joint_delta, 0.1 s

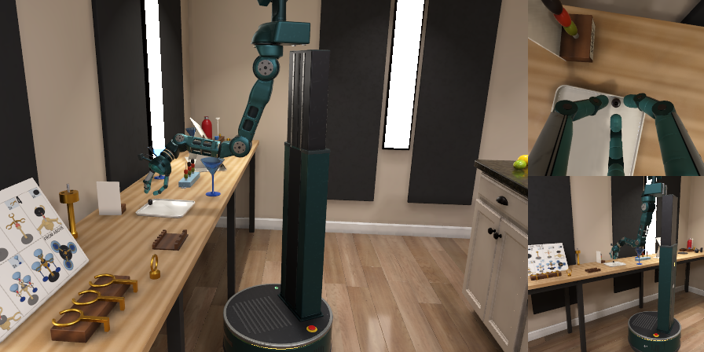R joints 28 12 87 45 -65 95, 548 -156 71, 40 -14 -91, -71 -67 -21, 27, tips 0 -22 152, 19 11 153, -19 11 152. Torso joints 754. Base. Camera 775 1612 593, -38 -89 -25, -92 39 1

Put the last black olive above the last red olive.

R501497478509517480500t500501500i500500500m501500500
